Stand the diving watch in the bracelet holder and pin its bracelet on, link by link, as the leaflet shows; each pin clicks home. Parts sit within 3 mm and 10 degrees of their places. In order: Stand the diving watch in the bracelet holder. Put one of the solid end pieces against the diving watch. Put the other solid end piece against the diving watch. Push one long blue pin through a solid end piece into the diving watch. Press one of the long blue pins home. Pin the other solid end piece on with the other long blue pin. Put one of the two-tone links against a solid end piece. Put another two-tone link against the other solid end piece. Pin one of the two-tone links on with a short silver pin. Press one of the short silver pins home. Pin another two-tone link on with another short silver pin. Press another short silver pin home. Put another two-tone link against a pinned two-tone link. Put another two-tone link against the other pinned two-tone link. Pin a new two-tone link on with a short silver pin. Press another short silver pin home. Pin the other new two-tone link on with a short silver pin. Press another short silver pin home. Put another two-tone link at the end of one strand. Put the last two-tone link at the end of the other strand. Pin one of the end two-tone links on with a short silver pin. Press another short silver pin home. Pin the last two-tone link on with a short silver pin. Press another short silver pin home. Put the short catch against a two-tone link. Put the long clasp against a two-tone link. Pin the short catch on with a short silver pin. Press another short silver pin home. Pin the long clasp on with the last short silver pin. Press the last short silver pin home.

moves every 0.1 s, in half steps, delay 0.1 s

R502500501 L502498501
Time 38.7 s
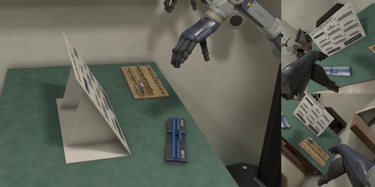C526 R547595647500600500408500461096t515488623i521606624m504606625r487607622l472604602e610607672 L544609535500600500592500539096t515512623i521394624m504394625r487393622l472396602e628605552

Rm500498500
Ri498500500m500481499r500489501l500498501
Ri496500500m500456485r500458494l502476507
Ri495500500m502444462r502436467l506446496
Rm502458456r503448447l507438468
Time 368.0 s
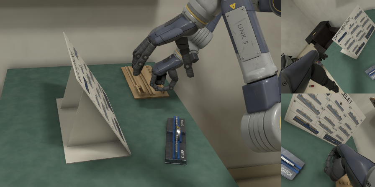C526 R525648554500600503400500499000t518539606i520551607m506544569r490541561l479540555e577577625 L517584453500600500599500484096t515512623i521394624m504394625r487393622l472396602e568595411

R512498392500478500500e444512431
R512498392500478500500e449512428
R514500392500478500500e453510421
R514498392498478501500e460510419
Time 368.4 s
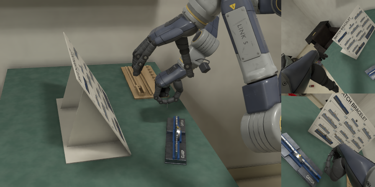C526 R527648530500600504402501482000t518539606i520551607m506544569r490541561l479540555e564580610 L517585453500600500599500484096t515512623i521394624m504394625r487393622l472396602e568595411

R514498392498478501500e464504418
R511498395500478500500
R510496407500480500500
R510498422498484501500
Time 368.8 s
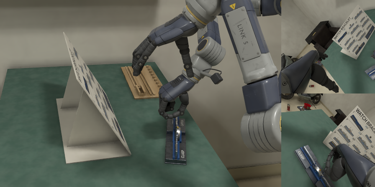C526 R530648506499600504406501466000t518539606i520551607m506544569r490541561l479540555e556581591 L517584453500600500599500484096t515512623i521394624m504394625r487393622l472396602e568595411

R508498446498490501500e491500456
R506498469500494500500
R504498486
R502498499498498501500
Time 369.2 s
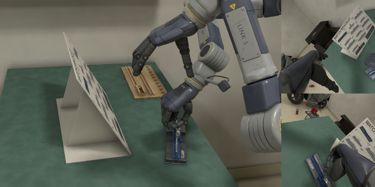C526 R531648493499600504409501458000t518539606i520551607m506544569r490541561l479540555e553581580 L517585453500600500599500484096t515512623i521394624m504394625r487393622l472396602e568595411

hold
hold
hold
hold
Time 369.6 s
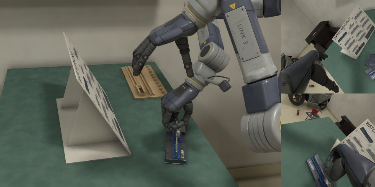C526 R531647492498600503410500457000t518539606i520551607m506544569r490541561l479540555e554581581 L517584453500600500599500484096t515512623i521394624m504394625r487393622l472396602e568595411

hold
R501500502
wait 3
R503496503
R503492503
R501488502
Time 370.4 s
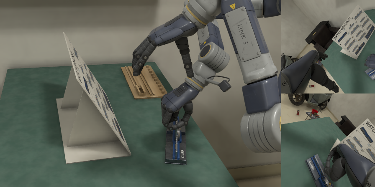C526 R531647493498600503410500457000t518539606i520551607m506544569r490541561l479540555e554581581 L517585453500600500599500484096t515512623i521394624m504394625r487393622l472396602e568595411

R501488502
hold
hold
hold
R502506501
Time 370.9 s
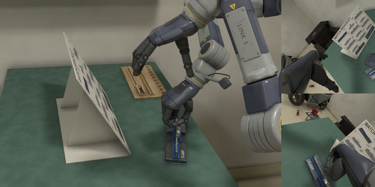C526 R531646493498600503410500457000t518539606i520551607m506544569r490541561l479540555e554581581 L517585453500600500599500484096t515512623i521394624m504394625r487393622l472396602e568595411

R504516501
R506526502
R506532502
R506530502e503514497
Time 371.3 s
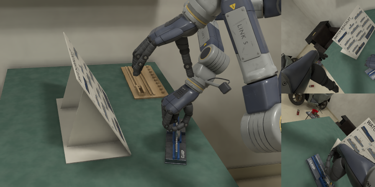C526 R531650493499600503410500457000t518539606i520551607m506544569r490541561l479540555e554583581 L517584453500600500599500484096t515512623i521394624m504394625r487393622l472396602e568595411

R505524503e501506496
R503516503
R502510501
R502508501
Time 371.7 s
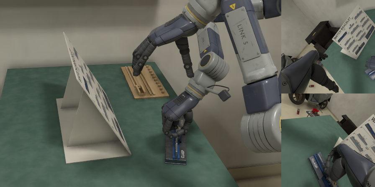C526 R532655493498600503410500457000t518539606i520551607m506544569r490541561l479540555e554585580 L517585453500600500599500484096t515512623i521394624m504394625r487393622l472396602e568595411

R502506501
hold
hold
R503500503
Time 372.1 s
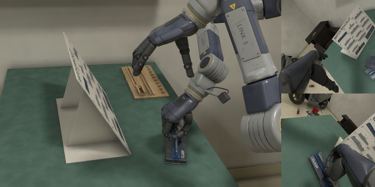C526 R532656493498600503410500457000t518539606i520551607m506544569r490541561l479540555e555586580 L517584453500600500599500484096t515512623i521394624m504394625r487393622l472396602e568595411

hold
hold
R502506501
R502514501
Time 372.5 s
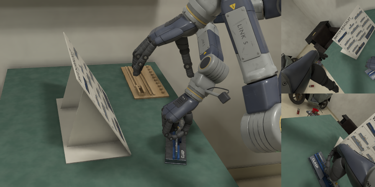C526 R532657493498600503410500457000t518539606i520551607m506544569r490541561l479540555e555586580 L517584453500600500599500484096t515512623i521394624m504394625r487393622l472396602e568595411

R504518501
R503520503
R501520502
R501518502
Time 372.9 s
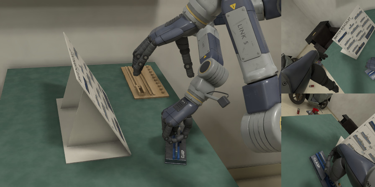C526 R532660493498600503410500457000t518539605i520551607m506544569r490541561l479540555e555588580 L517584453500600500599500484096t515512623i521394624m504394625r487393622l472396602e568595411

R503512503
R503502503t501503500i500498500m500500499r500500499l500500499
Rt500501500i500499500m500500499l500500499
Rt500499500i500501500m500500501r500500501l500500501
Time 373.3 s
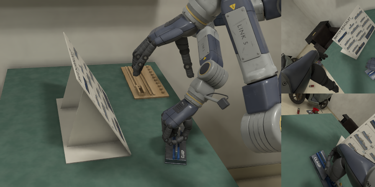C526 R532661493499600503410500457000t518539606i520551607m506544568r491541561l478540555e555589580 L517585453500600500599500484096t515512623i521394624m504394625r487393622l472396602e568595411

Rt500497499i500502499m500500501r500500501l500500501
Rt500495501i500504500
Rt500495501i500504500
Rt500497500i499506500m500500501r500500501l500500501
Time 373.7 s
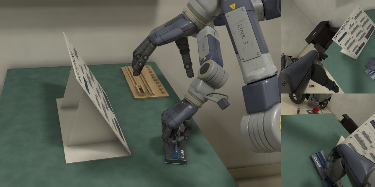C526 R532661493498600503410500457000t518535606i520554607m506544569r491541562l478540556e555589580 L517584453500600500599500484096t515512623i521394624m504394625r487393622l472396602e568595411

Rt500501500i499505501m500500503r500500502l500500502
R502496501t500501500i499504501m500500504
R502490501m500499503r500500502l500500502
R500486500m500500502r499500502
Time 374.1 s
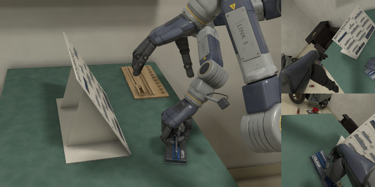C526 R532660493498600503410500457002t518535606i519560608m506543572r491541564l478540558e555589580 L517584453500600500599500484096t515512623i521394624m504394625r487393622l472396602e568595411

R495488497t500499500m500500502e496488493
R489494493r500500502
R489502493l501499501
R493506496
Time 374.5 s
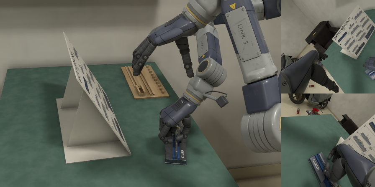C526 R530659492499600503410500457003t518534606i519560608m506543574r490541566l478540559e555587578 L517585453500600500599500484096t515512623i521394624m504394625r487393622l472396602e568595411

R499512498
R502514501
R503514503t500500501
R503516503
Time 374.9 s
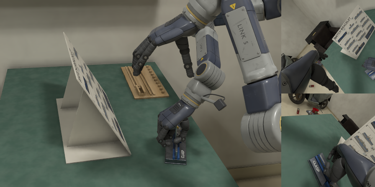C526 R529661491498600503410500457001t517535605i519560608m506543574r490541566l479539559e555589578 L517584453500600500599500484096t515512623i521394624m504394625r487393622l472396602e568595411

R501506502
R503498503t500497503
R501492502t500497503
R503488503t500497503
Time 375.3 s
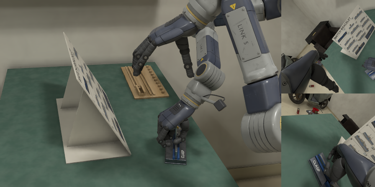C526 R529661491499600503410500457002t517535606i519560608m506543574r490541566l479539559e555589578 L517585453500600500599500484096t515512623i521394624m504394625r487393622l472396602e568595411

hold
R504496501t500500499
Rt500501499
hold
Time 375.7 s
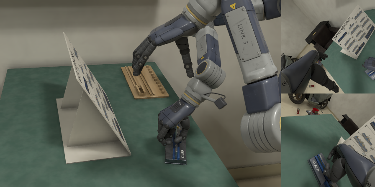C526 R529660491498600503410500457003t517533607i519560608m506543574r490541566l479539559e555588578 L517584453500600500599500484096t515512623i521394624m504394625r487393622l472396602e568595411

R501498502
R501490502
R501478502e495482503
R503458503e493472504
R507442504t500496500i499505500e492468506
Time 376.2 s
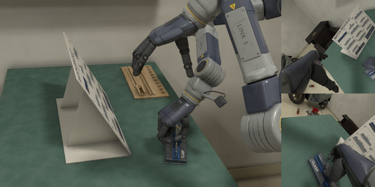C526 R529658491498600503410500457003t517533607i519560608m506543574r490541566l479539559e555587578 L517584453500600500599500484096t515512623i521394624m504394625r487393622l472396602e568595411

R517432513t499488500i498513500e494464515
R527426522t498483503i497520504
R541426534t497482510i497524515
R551428542t499481516i499515515
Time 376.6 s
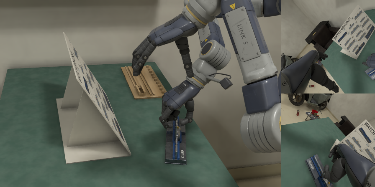C526 R533642495498600503410499457024t516520609i516576611m506543574r490541566l479539559e554578584 L517584453500600500599500484096t515512623i521394624m504394625r487393622l472396602e568595411

R556432546t500488512e505462536
R558436546t500493506i500502503e506462539
R553446541e507470535
R543456534t500499501e507476527
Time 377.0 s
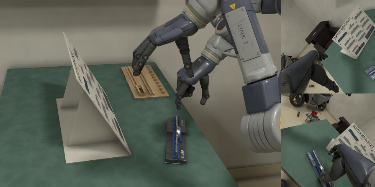C526 R545627504498600502410499457045t515505623i515589624m506543574r490541566l479539559e555570593 L517584453500600500599500484096t515512623i521394624m504394625r487393622l472396602e568595411

R531470525
R519482515t500499500
R509492506
R503496503
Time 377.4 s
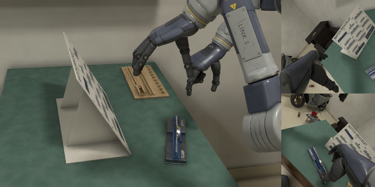C526 R551622509498600503410500457047t515504623i515589624m506543574r490541566l479539559e556568595 L517585453500600500599500484096t515512623i521394624m504394625r487393622l472396602e569595411

hold
hold
hold
hold
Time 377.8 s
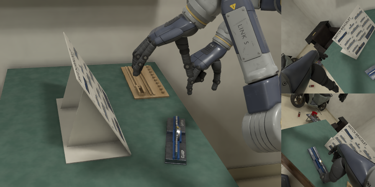C526 R550621509498600503410500457047t515504623i515589624m506543574r490541566l479539559e556568595 L517585453500600500599500484096t515512623i521394624m504394625r487393622l472396602e569595411

hold
hold
hold
hold
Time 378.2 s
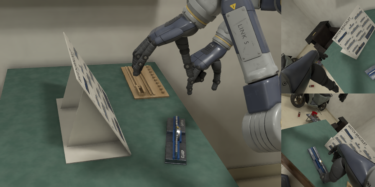C526 R550621509498600503410500457047t515504623i515589624m506543574r490541566l479539559e556568595 L517584453500600500599500484096t515512623i521394624m504394625r487393622l472396602e569595411

done
